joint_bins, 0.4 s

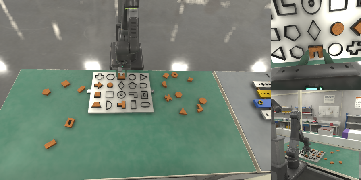R joints -6 18 132 0 30 6, 289 -42 45, 0 0 -100, 0 -100 0, 46. Torso joints 422. Base. Camera 1004 -47 853, -59 9 -80, 6 100 7

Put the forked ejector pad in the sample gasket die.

127 129 128 127 127 130 140 128 128 128 128
